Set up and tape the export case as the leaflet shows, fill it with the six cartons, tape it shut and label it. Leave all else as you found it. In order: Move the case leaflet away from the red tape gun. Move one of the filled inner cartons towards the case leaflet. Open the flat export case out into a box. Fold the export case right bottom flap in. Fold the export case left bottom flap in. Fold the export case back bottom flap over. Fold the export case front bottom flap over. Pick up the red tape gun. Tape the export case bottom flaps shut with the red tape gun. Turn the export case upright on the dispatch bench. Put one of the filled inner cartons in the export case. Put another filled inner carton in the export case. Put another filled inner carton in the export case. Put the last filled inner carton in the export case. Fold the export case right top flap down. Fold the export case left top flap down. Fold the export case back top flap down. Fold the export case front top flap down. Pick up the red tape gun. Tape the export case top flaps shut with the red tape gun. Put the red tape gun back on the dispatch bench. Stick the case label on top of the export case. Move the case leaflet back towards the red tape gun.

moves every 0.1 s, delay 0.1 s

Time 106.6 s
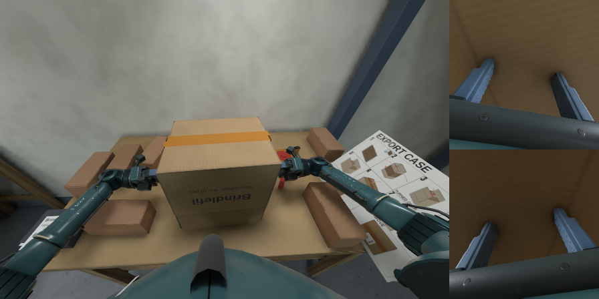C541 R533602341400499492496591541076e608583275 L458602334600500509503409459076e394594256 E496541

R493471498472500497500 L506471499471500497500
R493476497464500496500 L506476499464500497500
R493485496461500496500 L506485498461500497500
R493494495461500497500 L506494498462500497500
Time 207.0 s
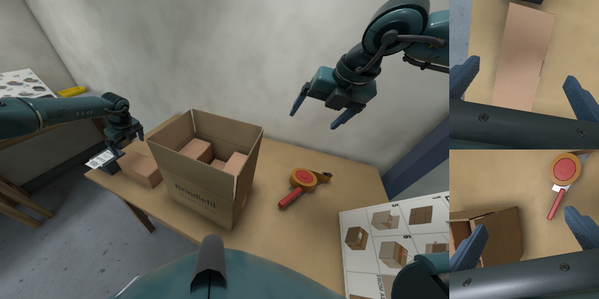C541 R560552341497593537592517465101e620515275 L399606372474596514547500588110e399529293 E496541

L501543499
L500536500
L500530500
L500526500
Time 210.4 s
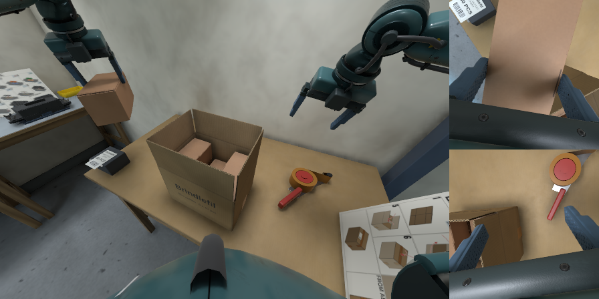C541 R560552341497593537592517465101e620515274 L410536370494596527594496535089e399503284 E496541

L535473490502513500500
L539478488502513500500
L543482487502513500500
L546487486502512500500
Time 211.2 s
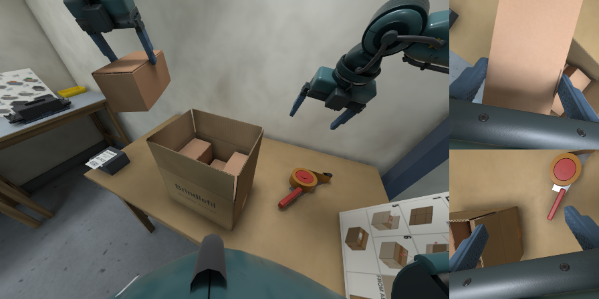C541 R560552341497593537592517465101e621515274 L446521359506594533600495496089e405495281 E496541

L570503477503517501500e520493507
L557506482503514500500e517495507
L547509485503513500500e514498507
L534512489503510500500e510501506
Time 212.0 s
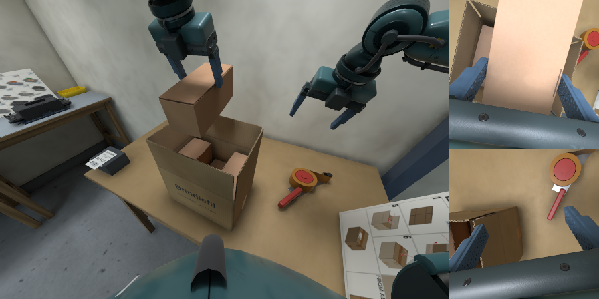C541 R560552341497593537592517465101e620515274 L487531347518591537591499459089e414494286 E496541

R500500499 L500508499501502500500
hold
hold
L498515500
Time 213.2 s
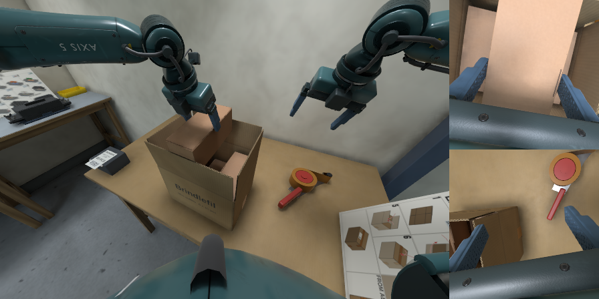C541 R560552340497593537592517465101e620515274 L485560345519594530588497453089e409505291 E496541

L499542508490500490500e495532511
L500534505494500493500
L499524502498500497500
L494513503
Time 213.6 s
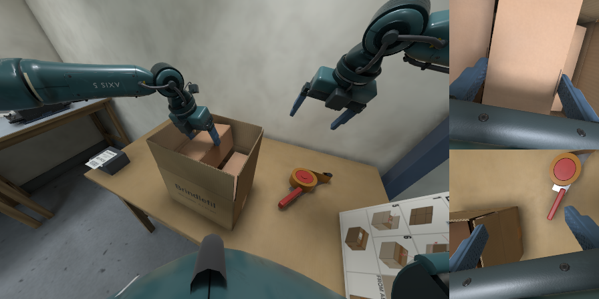C541 R560552340497593537592517465101e621515274 L485578348530594517587481454089e407517295 E496541

L490509505501500501500
L494516503504500507500
L502527498506500512500
L504529497506501512500
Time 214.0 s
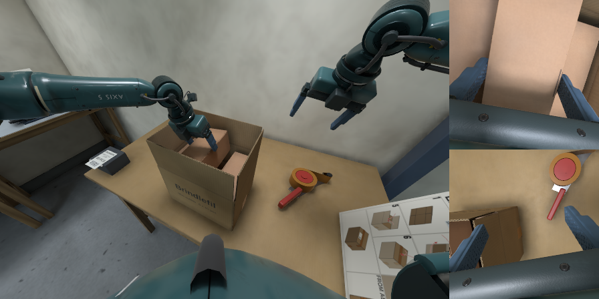C541 R560552340497593537592517465101e621515274 L483585349526594519588485454089e407519296 E496541

L503523498505502509500
L504514497503501505500
L508508495
L512505493
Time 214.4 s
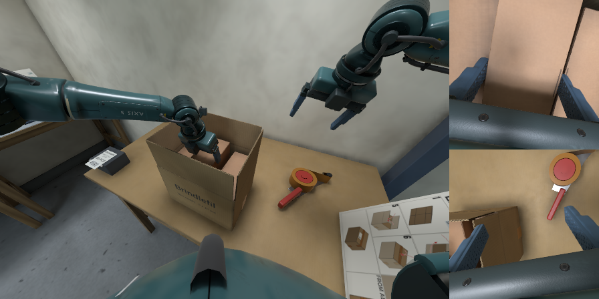C541 R560552340497593537592517465101e620515274 L484595348514596526589500453088e414519299 E496541

L512504493
L506505496499500498500
L499505500498500495500
L495505502497500494500
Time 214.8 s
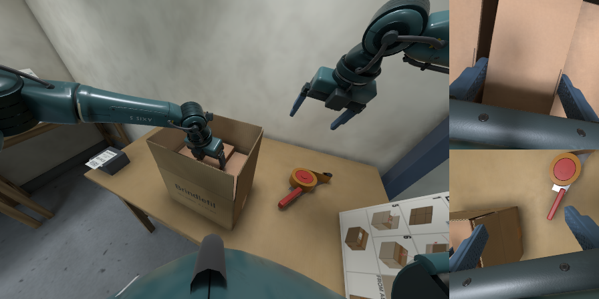C541 R560552340497593537592517465101e620515274 L488598346515596525588498453088e415522300 E496541

L494504503498500495500
L494503503499500497500
L493501504
L495503502502500504500
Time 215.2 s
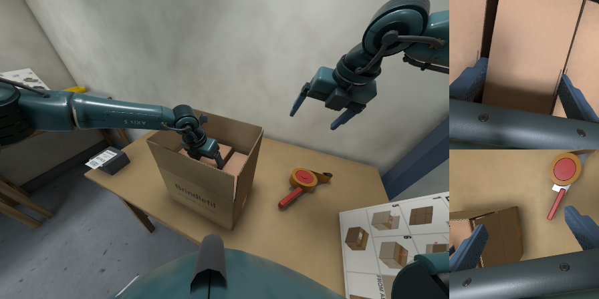C541 R560552340497593537592517465101e621515274 L486600347521595522588492453089e412524300 E496541

L497507501504500508500e514492504
L499508499503500507500
L500506499
hold
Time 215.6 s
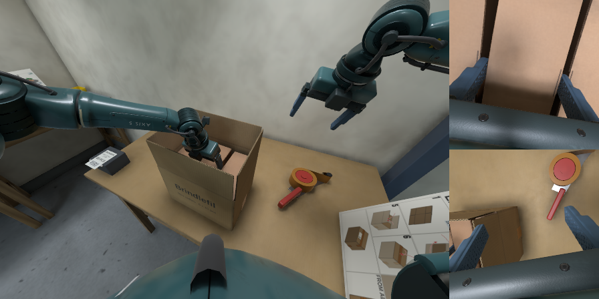C541 R560552340497593537592517465101e620515275 L486602348514595526588500452088e415522301 E496541

hold
hold
L500500499500499500510
L500500500500499500506
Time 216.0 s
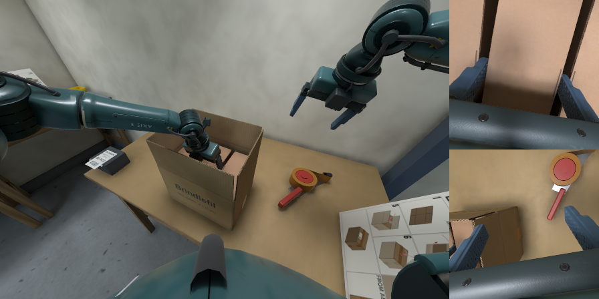C541 R560552340497593537592517465101e620515274 L486603347514596526588500453088e416522301 E496541

L499500500500500500500
hold
L498498500
L496486497
L495472494
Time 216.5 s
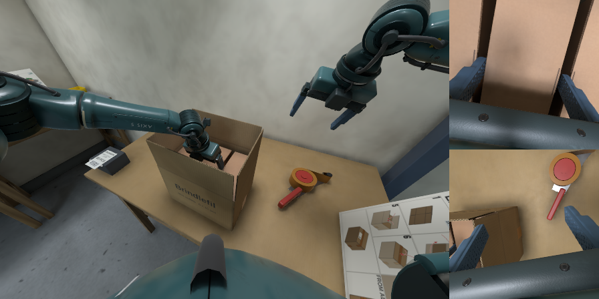C541 R560552340497593537592517465101e620515274 L486603347515596526588499453094e415522300 E496541

L494459494
L496453496
L500446500
L502440503e502473490
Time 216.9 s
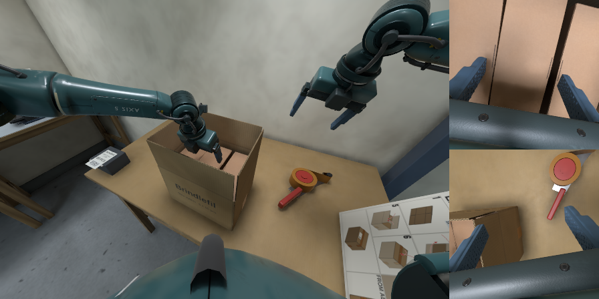C541 R560551340497593537592517465101e621515275 L485588346514595526588500453094e413515298 E496541

L503435504
L503439503
L502463502
L501486502
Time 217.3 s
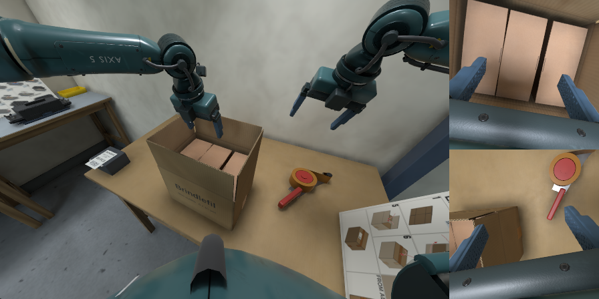C541 R560552340497593537592517465101e620515275 L486562347514596526588500453094e413505293 E496541

L500500501
hold
hold
hold
hold
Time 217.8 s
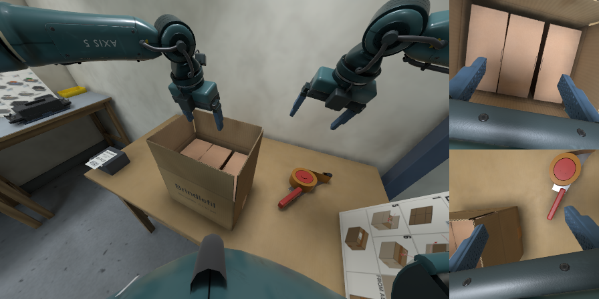C541 R560552340497593537592517465101e620515274 L486558347514596526588500453094e414504293 E496541

hold
L500501500
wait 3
B500501499
B500504497
B501507493
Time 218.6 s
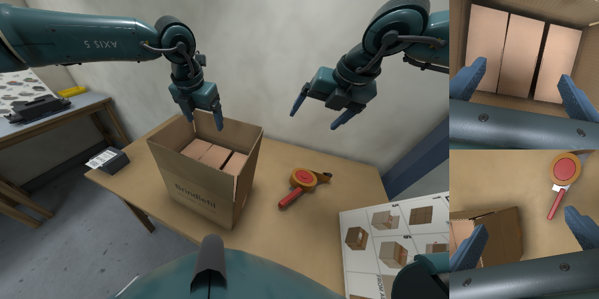C541 R560552340497593537592517465101e620515274 L486559347514596526588500453094e414504293 E496541

B501511489
B502514485
B502518482
B503522479
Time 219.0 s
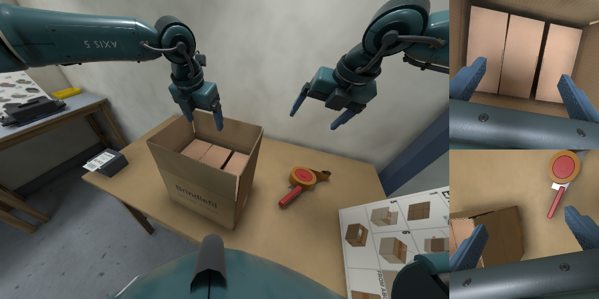C541 R560552340497593537592517465101e620515274 L486559347514596526588500453094e414504293 E496541

B503525475
B503528472
B504530469
B504532468
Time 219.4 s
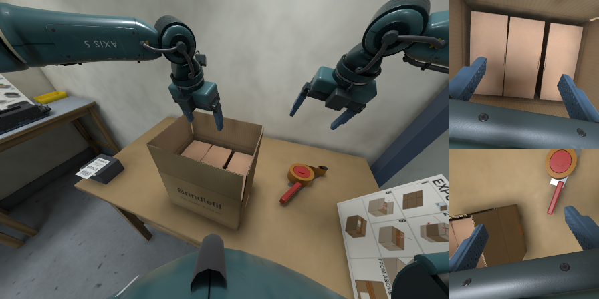C541 R560552340497593537592517465101e620515274 L486559347514596526588500453094e414504293 E496541

B505534466
B505536464
B505538462
B505539461
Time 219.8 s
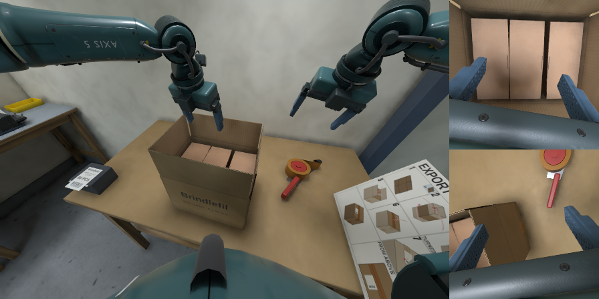C541 R560552340497593537592517465101e620515274 L486559347514596526588500453094e414504293 E496541

B505540461
B506540460
B506540460
B506539460
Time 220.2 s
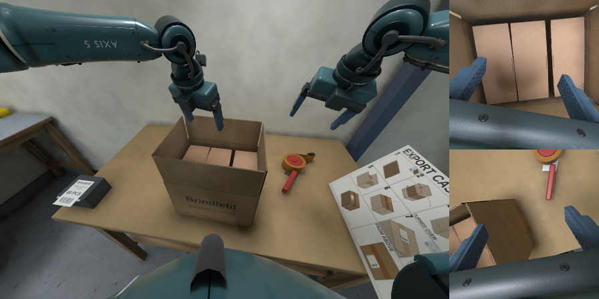C541 R560552340497593537592517465101e619515273 L486559347514596526588500453094e413504294 E496541

B505538461
B505538462
B504536464
B504535465
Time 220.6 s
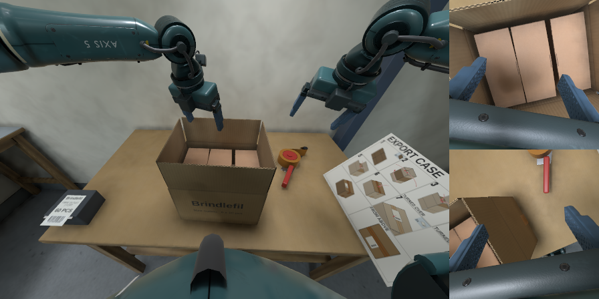C541 R560552340497593537592517465101e621515274 L486559347514596526588500453094e414504293 E496541

B504532467
B504530470
B504527473
B503524476
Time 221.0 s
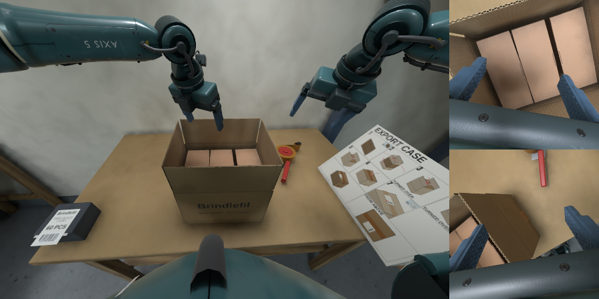C541 R560552340497593537592517465101e619515273 L486559347514596526588500453094e413504294 E496541

B503521479
B502518482
B501514486
B501510490
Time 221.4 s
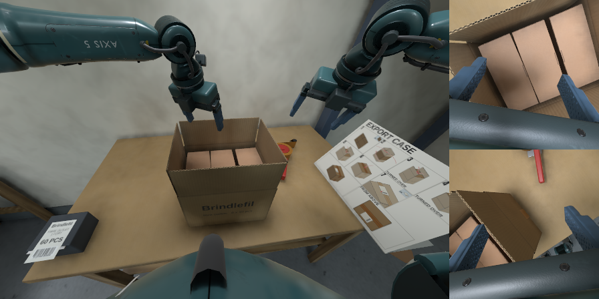C541 R560552340497593537592517465101e621515274 L486559347514596526588500453094e414504293 E496541

B501507493
hold
hold
hold
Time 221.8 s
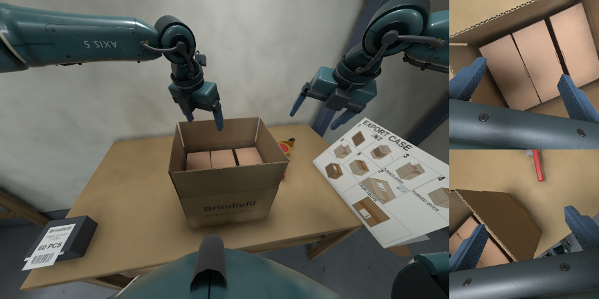C541 R560552340497593537592517465101e621515274 L486559347514596526588500453094e414504293 E496541

hold
hold
R497505501504486501460 L495501500499496500516
R494510502507473502460 L491501499498491500500
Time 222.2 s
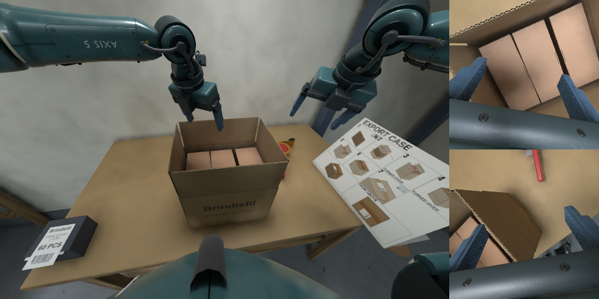C541 R560552340497593537592517465101e620515274 L486559347514596526588500453094e414504293 E496541

R493512502509467503460 L490501498497489501500
R492512502509466503460 L490501498497490501500
R492512501510466503460 L489501498497490500500
R492512500510466503460 L488501498497489500500
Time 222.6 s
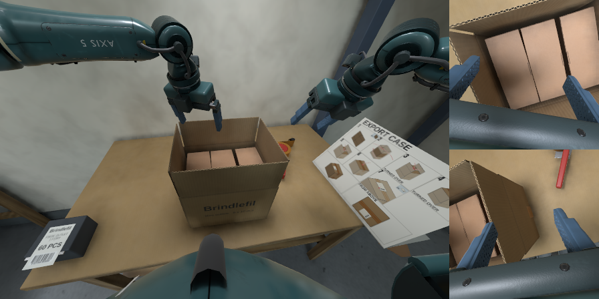C541 R557556341476588542597522509070e626523269 L482559346510597524594499465110e413503292 E496541

R492512500509466503460 L489501498496489501500
R493512500509466503460 L489501499496490501500
R493512499509466503460 L489502499497490501500
R493512498510465503466e500504501 L489502498497489500500
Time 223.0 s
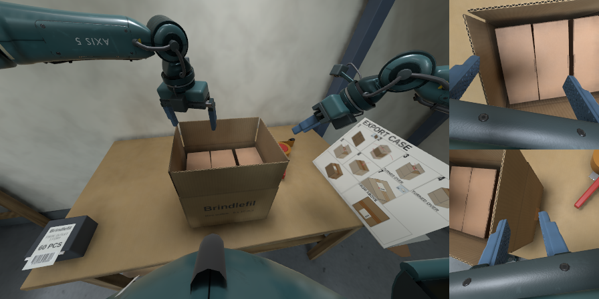C541 R554561341453581535580521557034e628529265 L477560346506598520598499480110e412503291 E496541

R493512498510466503500 L490501497497490500500
R494512498510466503500 L489501498497490501500
R495513497509466502500 L489501499497489501500
R495512497509466502500 L489501499497489501500
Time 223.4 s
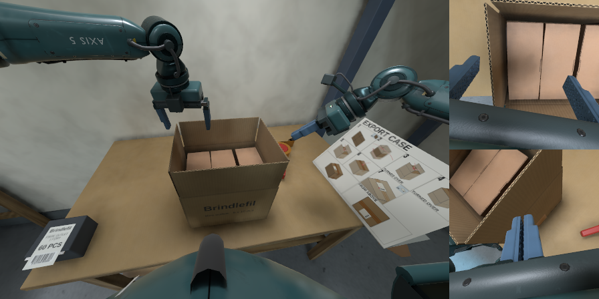C541 R551566340436574518541514590000e628532267 L473560345502599517600499495110e411502291 E496541

R495512497510466503500 L489501498497490501500
R496512497509468503500 L490502498497491500500
R498508498506479502500 L494501499498494500500
R499503499
